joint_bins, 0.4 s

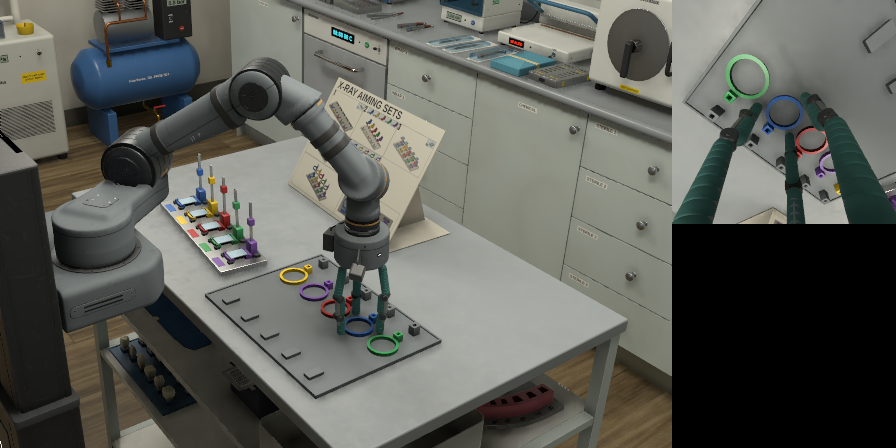R joints -34 84 49 88 -13 49 -152, 468 -233 23, 1 0 -100, -100 1 -1, 69. Torso joints 786. Base. Camera -405 -1285 951, 54 70 -47, 80 -60 2

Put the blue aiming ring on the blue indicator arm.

128 128 128 128 128 128 128 104 128 128 128 128
